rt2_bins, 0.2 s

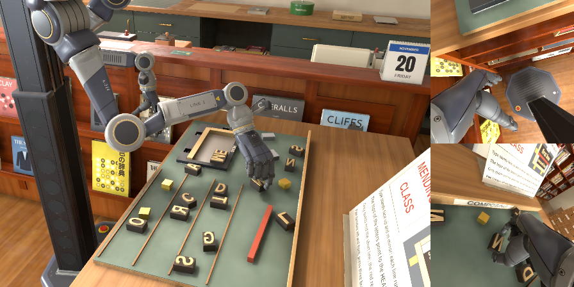R 574 -238 43, 2 -3 -100, 61 -79 4, 32, tips 15 14 124, 15 79 126, 7 44 74, -10 40 66, -21 39 60. L 164 126 -9, -52 -22 -82, -84 -3 54, 96, tips 15 12 123, 21 -106 124, 4 -106 125, -13 -107 122, -28 -104 102. Base. Camera 492 -1079 645, -4 86 -51, 100 6 3

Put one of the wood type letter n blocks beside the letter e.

0 128 128 125 128 128 128 169 128 128 128 128 128 128 128 128 128 128 128 128 128 128 128 128 128 128 128 128 128 0 128 128 128 128 128 128 128 128 128 128 128 128 128 128 128 128 128 128
